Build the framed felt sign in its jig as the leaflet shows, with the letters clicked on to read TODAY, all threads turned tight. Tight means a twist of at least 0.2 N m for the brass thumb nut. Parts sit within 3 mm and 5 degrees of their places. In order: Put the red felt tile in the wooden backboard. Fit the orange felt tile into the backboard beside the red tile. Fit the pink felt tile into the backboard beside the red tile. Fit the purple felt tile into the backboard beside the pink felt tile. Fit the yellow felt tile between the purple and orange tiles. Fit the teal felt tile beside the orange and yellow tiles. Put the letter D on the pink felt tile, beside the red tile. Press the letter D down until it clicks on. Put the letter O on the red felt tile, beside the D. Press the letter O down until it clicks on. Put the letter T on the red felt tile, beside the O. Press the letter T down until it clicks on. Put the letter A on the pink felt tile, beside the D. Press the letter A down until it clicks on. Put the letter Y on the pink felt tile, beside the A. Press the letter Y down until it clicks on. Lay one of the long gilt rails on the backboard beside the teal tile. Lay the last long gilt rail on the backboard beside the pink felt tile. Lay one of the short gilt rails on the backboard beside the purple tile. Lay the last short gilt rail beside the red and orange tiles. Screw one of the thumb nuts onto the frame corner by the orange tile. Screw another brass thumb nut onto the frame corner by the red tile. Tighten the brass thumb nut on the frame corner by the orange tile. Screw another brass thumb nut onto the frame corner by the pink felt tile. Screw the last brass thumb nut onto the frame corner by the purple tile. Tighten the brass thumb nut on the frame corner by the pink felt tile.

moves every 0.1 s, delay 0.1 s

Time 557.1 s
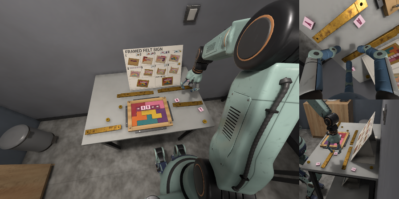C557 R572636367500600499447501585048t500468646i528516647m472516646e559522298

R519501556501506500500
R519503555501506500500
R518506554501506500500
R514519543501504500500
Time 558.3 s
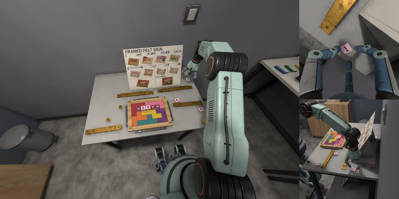C557 R585650406499600500459500591048t500468646i528516647m472516646e568558325

R503504497500499499500
R504507497500498499500
R504510497500498500500
R502512498
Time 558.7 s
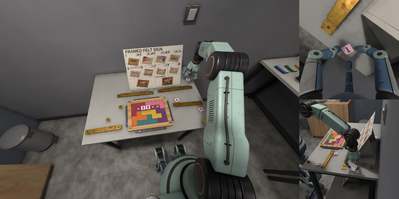C557 R586653404500600500457500590048t500468646i528516647m472516646e569558325

R501512499
R500510500
R500508500
hold
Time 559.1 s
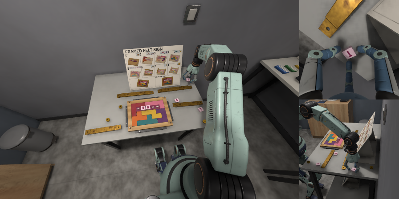C557 R586657404500600500457500590048t500468646i528516647m472516646e569560326

hold
R500500500
hold
Rt500505500i494496499m505497500
Rt500511500i489493499m510494500
Rt500511500i489493499m510494500
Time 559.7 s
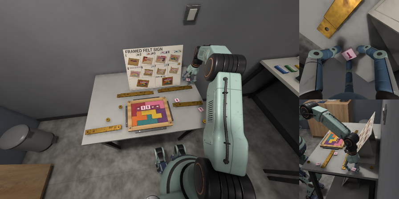C557 R586658404500600500457500590046t500469646i527516647m473515646e569560326

Rt500511500i491495500m510495500
Rt500501499i499499499m503498498
Rt500504497i495497496m507495495
R500500500t500505496i493496495m509493494
